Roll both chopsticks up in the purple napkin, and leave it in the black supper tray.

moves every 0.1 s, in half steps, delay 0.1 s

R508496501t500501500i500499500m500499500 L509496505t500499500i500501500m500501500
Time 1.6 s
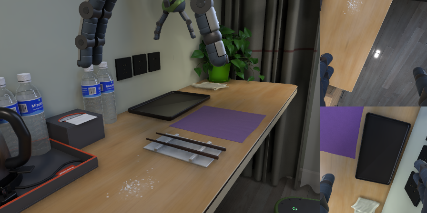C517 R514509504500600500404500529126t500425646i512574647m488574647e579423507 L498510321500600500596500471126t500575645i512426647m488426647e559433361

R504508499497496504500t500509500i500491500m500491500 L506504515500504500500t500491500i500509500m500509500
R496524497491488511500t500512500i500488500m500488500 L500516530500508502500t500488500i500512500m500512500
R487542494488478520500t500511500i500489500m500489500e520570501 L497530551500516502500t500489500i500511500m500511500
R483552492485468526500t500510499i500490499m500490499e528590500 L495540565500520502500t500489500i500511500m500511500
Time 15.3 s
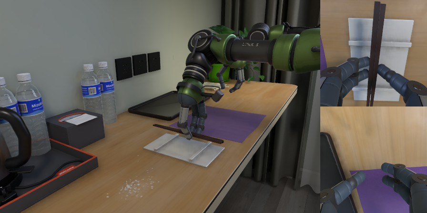C517 R569563503485598510575518436025t500478645i512521647m488521647e668508448 L521571411500600500432500427009t500513645i512487647m488487647e593509362

L528476596500576500500
L531482605502584499500
L533486609502586499500
L534492606502584499500
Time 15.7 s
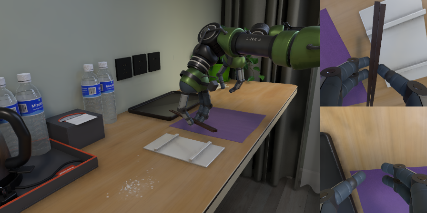C517 R569563503485598510575518436025t500478645i512521647m488521647e668508448 L525568427500600500407500462009t500513645i512487647m488487647e591509364

L534500606502582499500
L532506607502582499500
L532510612503582501500
L533514609503582501500
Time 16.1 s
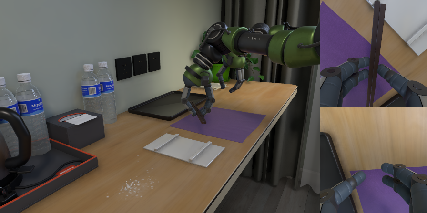C517 R569563503485598510575518436025t500478645i512521647m488521647e668508448 L530568445501600499400501507009t500513645i512487647m488487647e588509368

L532516607503578501500
L529520597502572499500
L526522588502562499500
L520524566502548499500
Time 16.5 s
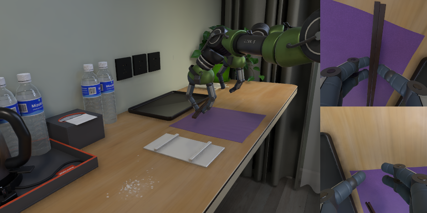C517 R569563503485598510575518436025t500478645i512521647m488521647e668508448 L535571461500600499412501547009t500513645i512487647m488487647e585509375

L515528546502534499500
L509534527502520499500
L505542511
L504540503
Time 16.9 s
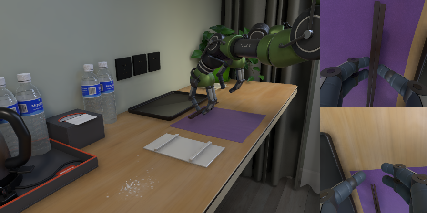C517 R569563503485598510575518436025t500478645i512521647m488521647e668508448 L537577468501600499420501560009t500513645i512487647m488487647e584508379

L502532499
hold
L499508498t500492497i500507498m500507498
L499502498501500502500t500497499i500502499m500502499
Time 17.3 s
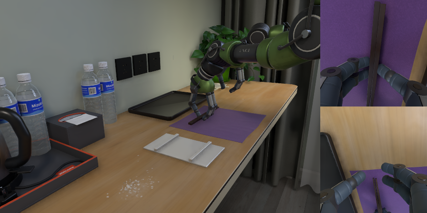C517 R569563503485598510575518436025t500478645i512521647m488521647e668508448 L537581468501600500420501560009t500513645i512487647m488487647e584508379

Lt500501500i500499500m500499500
L501500497t500502500i500498500m500498500
Lt500504500i500497500m500497500
Lt500504500i500496500m500496500
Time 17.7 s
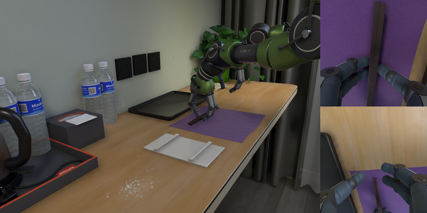C517 R569563503485598510575518436025t500478645i512521647m488521647e668508448 L537581468500600500420500560013t500515645i512485647m488485647e584508379

Lt500507500i500494500m500494500
Lt500507500i500494500m500494500
Lt500506500i500495500m500495500
Lt500504500
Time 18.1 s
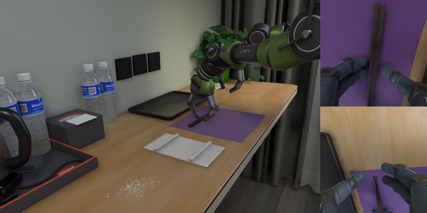C517 R569563503485598510575518436025t500478645i512521647m488521647e668508448 L537581468500600500420500560025t500522645i512479646m488479647e584508379

hold
Lt500498499i500502499m500502499
Lt500493498i500506498m500506498
Lt500489497i500509498m500509498
hold
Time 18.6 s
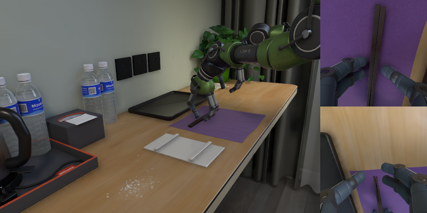C517 R569563503485598510575518436025t500478645i512521647m488521647e668508448 L537581468500600500420500560017t500517643i512483645m488483645e584508379

Lt500494498i500505499m500505499
Lt500507503i500494502m500494502
Lt500509504
R492506502497498495500 L501490497t500510504i500493502m500493502
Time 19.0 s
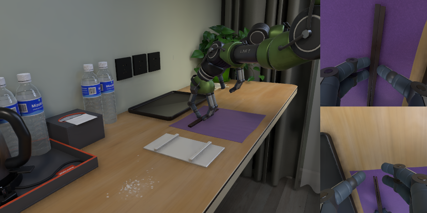C517 R569563503485598510575518436025t500478645i512521647m488521647e668508448 L537581468500600500420500560019t500518645i512483646m488483646e584508379

R476516510489494483500 L499476494t500504501
R457526517486490476500 L495466489
R446528521483490475500 L490464485
R443528515488492481500 L482472482
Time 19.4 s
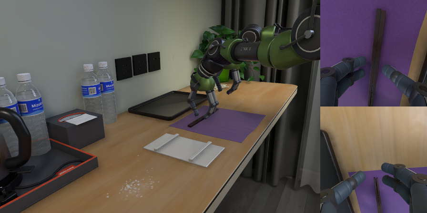C517 R564567505495600503579506439025t500478645i512521647m488521647e658509453 L536577466500600500420500560026t500522646i512480647m488479647e584509378

R440526506 L472480480
R436524488 L458488479
R427524470 L442494478
R419522451500500500500 L424496478
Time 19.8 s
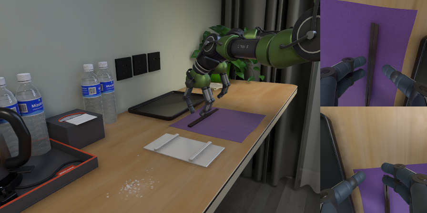C517 R554571504500600500580500440025t500478645i512521647m488521647e647509458 L530575463500600500420500560026t500522646i512480647m488479647e584509377

R411520435 L406498478
R424516438 L412498482
R451508455 L442498487
L474498493
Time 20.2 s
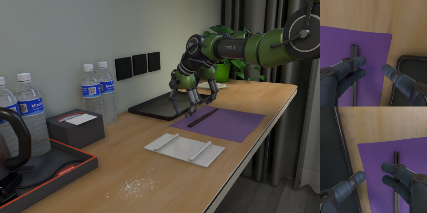C517 R541575495500600500580500440025t500478645i512521647m488521647e638508460 L516575460501600500420500560026t500522646i512479647m488479647e580508380

hold
hold
hold
hold
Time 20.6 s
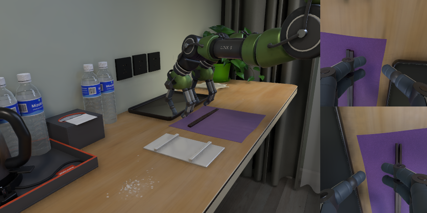C517 R541574494500600500580500440025t500478645i512521647m488521647e637508460 L516574460500600500420500560026t500522646i512479647m488479647e579508380

R500500500
R502508499 L501508497
R504524498 L504524496499500498500
R505534497499500498500 L506536495
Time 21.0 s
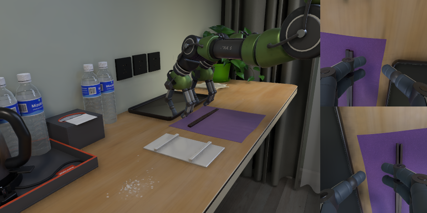C517 R541576494500600500580500440025t500478645i512521647m488521647e637508460 L516576460500600500420500560026t500522646i512479647m488479647e579508380

R504538498 L505538497
R502530499 L504530498
R502522499 L502522499
R499512498
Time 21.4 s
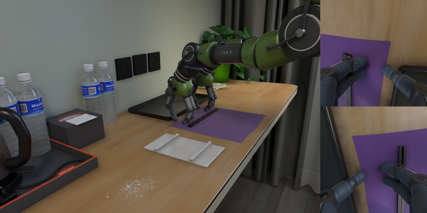C517 R541581494501600500580499440025t500478645i512521647m488521647e636507460 L516581460501600500420501560025t500522646i512479647m488479647e579508381

hold
hold
R502508499 L502506499
Rt500503500i500496500m500496500 Lt500496500i500504500m500504500
Rt500504500i500495500 Lt500495500i500505500m500505500
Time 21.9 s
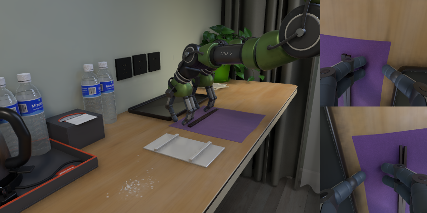C517 R541581494501600500580499440025t500479645i512521646m488521646e635507460 L516581460500600500420500560025t500522645i512480646m488479647e579507381

Rm500495500
Rt500504500i500496500m500496500 Lt500495500i500505500m500505500
Rt500504500i500496500m500496500 Lt500495500i500505500m500505500
Rt500504500i500496500m500496500 Lt500495500i500505500m500505500
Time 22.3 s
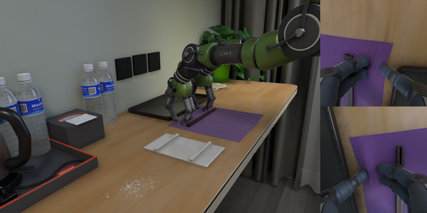C517 R540581495500600500580500440017t500482645i512516646m488516646e635507460 L516581460500600500420500560015t500518645i512485646m488485647e579507381

Rt500504500i500496500m500496500 Lt500495500i500505500m500505500
Rt500504500i500496500m500496500 Lt500495500i500505500m500505500
Rt500504500i500496500m500496500 Lt500495500i500505500m500505500
Rt500504500i500496500m500496500 Lt500495500i500505500m500505500
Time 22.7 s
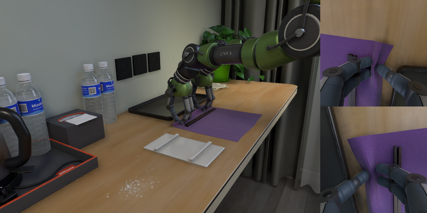C517 R540581495500600500580500440010t500484645i512511646m488511646e636507460 L516581460500600500420500560005t500513646i512491647m488491647e579508381

Rt500504500i500496500m500496500 Lt500495500i500505500m500505500
Rt500505500i500496500m500496500 Lt500495500i500505500m500505500
Rt500499500i500496500m500496500 Lt500495500i500505500m500505500
Rt500499500i500496500m500496500 Lt500495500i500504500m500505500
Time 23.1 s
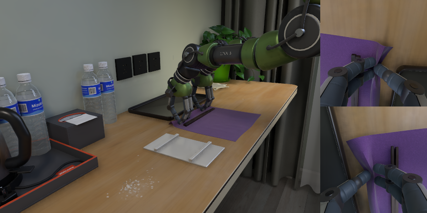C517 R540581495500600500580500440002t500488645i512507646m488507646e636507460 L516581460500600500420500560000t500509646i512496647m488496647e579507381

Ri500496500m500496500 Lt500494500
Ri500496500m500496500 Lt500495498i500504498m500504498
Ri500496500m500496500 Lt500491496i500507497m500507497
Rt500503499i500499499m500499499 Lt500490495i500509496m500509496
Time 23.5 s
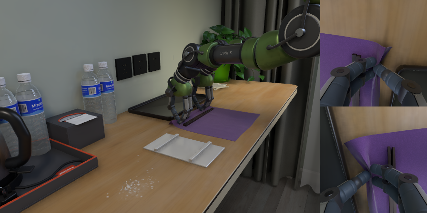C517 R541581494500600500580500440000t500486645i512502646m488502646e636507460 L516581460500600500420500560000t500508647i512496648m488496648e579507381

Rt500506498i500497498m500498498
Rt500507498m500498499
R505504497500500500500 L504506494500500500500
R510490493503500505500 L507492492504500504500
R515476490509500513500 L512478487509500513500
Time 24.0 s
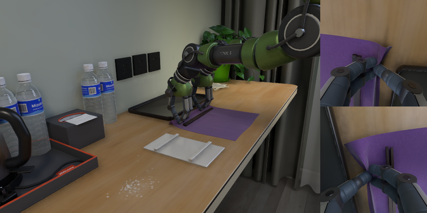C517 R540581494500600500580500440000t500488644i512501645m488501645e636508460 L516581460500600500420500560000t500508646i512497647m488497647e579508380

R523466484519500524500 L522466482517500525500
R533462477525500532500 L532462475523500533500
R545476469528500537500 L544476467528498537500
R549492464529500539500 L548492462530498541500
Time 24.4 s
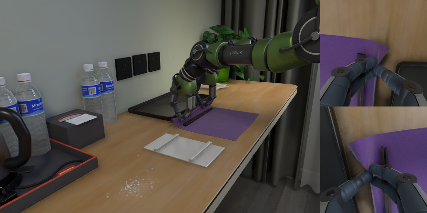C517 R544577492487599510579516441000t500489645i512501645m488502646e650509456 L519576458487599509421484559000t500508646i512497647m488497648e588509368

R550510466529500539500 L548510462529500539500
R545522469528500537500 L544522467528502537500
R532522475522498529500 L533522477522502527500
R519516484
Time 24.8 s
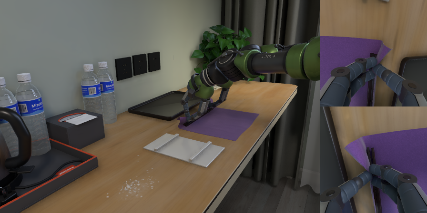C517 R551577487467591525573541445000t500489645i512501645m488502646e665509453 L525577452467591524427459554000t500508646i512497647m488497648e595509355

hold
L502502499502500504500
hold
hold
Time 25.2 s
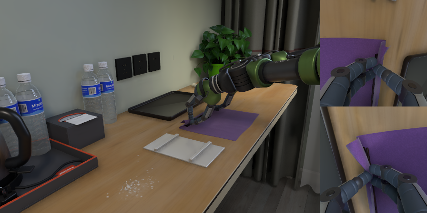C517 R552579486462588528571547447000t500489645i512501645m488502646e666509454 L527579452463588528429453553000t500508646i512497647m488497648e595509353

hold
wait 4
R504498498
hold
hold
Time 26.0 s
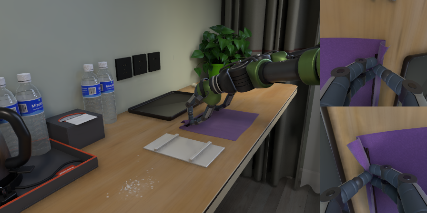C517 R552579486462588528571547447000t500489645i512501645m488502646e666509454 L527579452462588528429453553000t500508646i512497647m488497648e595509353

hold
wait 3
Ri500498499 L503500496t500491496i500507497m500507497
R504500498t500501499i500503500m500503499 L504500496t500497497i500500498m500500498
R511500495t500496500i500511501m500511500 L511500490t500505499i500491499m500491499
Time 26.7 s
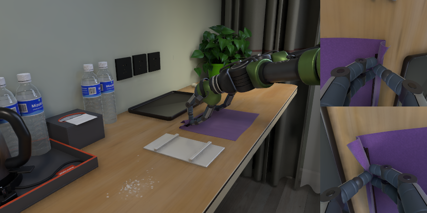C517 R552579486462588528571547447000t500489644i512502645m488502646e667509454 L527579452462588528429453553000t500508646i512497647m488497647e595508353

R519498488499500498500t500494501i500514501m500514501 L518498487499500498500t500509499i500487499m500487499
R535494476494500492500 L534494474493500490500t500510500i500488500m500487500
R550490461487502482500 L550492461487500482500t500503500i500496500m500495500
R565488451480502474500t500494500i500508500m500507500 L565488451480500474500t500507500i500492500m500492500
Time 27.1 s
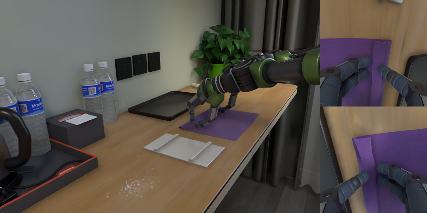C517 R557578483466590526572543446014t500484645i512515646m488515647e670508454 L531578448466590526427457554014t500517645i512485646m488485646e597508350

R574486442475500468500i500506500 L575488444478500469500
R579486440473498464500 L581484443475502463500
R582486436472498463500 L584484440472502463500
R587484433472498463500m500501500 L587482438471502461500
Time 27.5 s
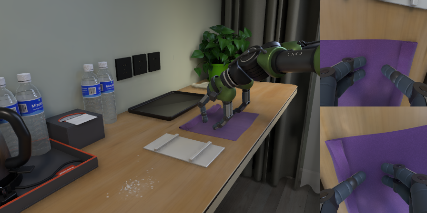C517 R569576474483598513578522441025t500479645i512521646m488520647e677507454 L544576439483598513422478558026t500522645i512479646m488479646e599506343

R586484434472500463500 L586484439472502463500
R565488451479500472500 L564488454479500472500
R535492471 L537494472487500484500
hold
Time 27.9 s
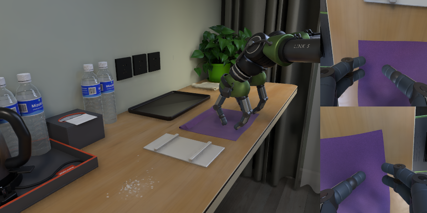C517 R580574465499600501580502440025t500478645i512521646m488521647e680506455 L555574431499600501420499560026t500522645i512479646m488479646e599505340

hold
hold
hold
hold
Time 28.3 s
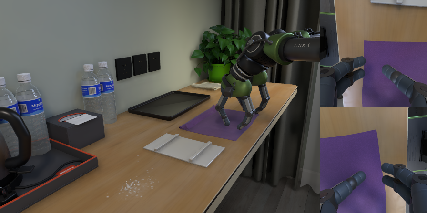C517 R581574464500600500580500440025t500478645i512521646m488521647e680506455 L555574430500600500420500560026t500522645i512479646m488479646e599505340

R497516504499500498500 L500514500
R494532505 L498530501499500498500
R494540505 L498540501
R495536503 L500538500
R498526501 L500528500
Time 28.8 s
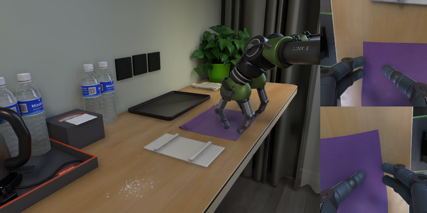C517 R580579465501600500580499440025t500478645i512521646m488521647e678507455 L555579430501600500420501560026t500522645i512479646m488479646e599506341

R500518500 L502518499
hold
hold
Rt500499501 Lt500497500i500502500m500503500
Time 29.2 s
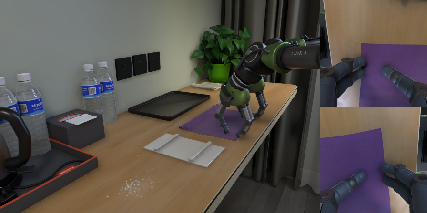C517 R580581465500600500580500440025t500479645i512521646m488521646e677507454 L555581431501600500420501560026t500522645i512479646m488479646e599506342

Lt500494498i500504499m500504499
Rt500503501i500496501m500496501 Lm500504499
Rt500504500 Lt500496499i500504499m500503499
Rt500504500i500496500m500496500 Li500502500m500502500
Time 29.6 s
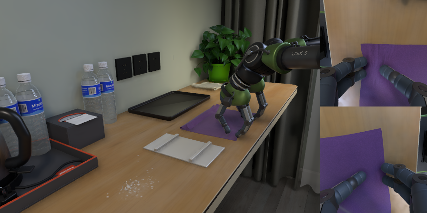C517 R579581465500600500580500440022t500480645i512519647m488519647e677507454 L555581431501600500420501560017t500517643i512482645m488483645e599506342

Rt500505500i500495500m500495500 Lm500502500
Rt500504500i500495500m500495500 Lt500498500i500501500
Rt500504500 Li500501500
R504508500t500504500i500496500m500496500 Lm500501500
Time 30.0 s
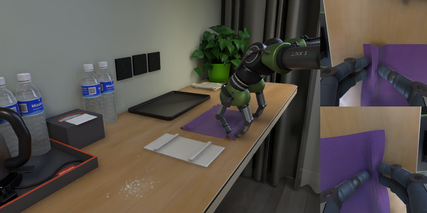C517 R579581465500600500580500440011t500485645i512514646m488514646e677507454 L555582431501600500420501560014t500515643i512484645m488485645e599506342

Rt500504500i500496500m500496500 Lt500499500i500502500m500502500
Rt500504500i500496500m500496500
Rt500504501i500496501m500496501 Lt500499500
Ri500496501m500496501
